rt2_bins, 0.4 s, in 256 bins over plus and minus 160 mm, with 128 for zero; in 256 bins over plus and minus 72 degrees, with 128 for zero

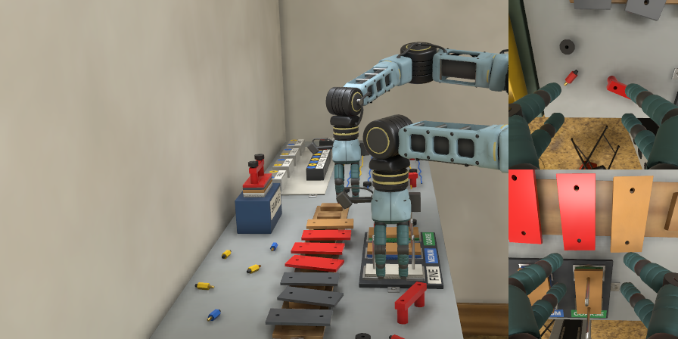R 492 -103 122, 0 0 -100, 4 -100 0, 61, tips 19 -38 131, 19 39 131, -19 39 131, -19 -38 131. L 385 364 133, 0 0 -100, 1 -100 0, 65, tips 19 40 131, 19 -41 131, -19 -41 131, -19 40 131. Base. Camera 366 1543 596, 20 -95 -24, -98 -19 -6

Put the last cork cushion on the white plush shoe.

0 157 95 103 128 128 129 115 128 128 128 128 128 128 128 128 128 128 128 128 128 128 128 128 128 128 107 128 128 128 128 128 128 128 128 128 128 128 128 128 128 128
